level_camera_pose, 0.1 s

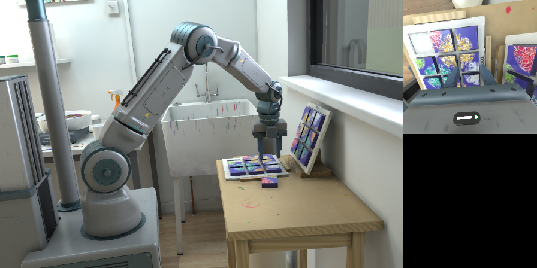R 207 385 1152, 0 100 8, 100 0 0, 50. Camera 434, -2 25 97, 100 8 0
R552596538500600508600500500050

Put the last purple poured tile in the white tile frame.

R550595529500600506600500495058
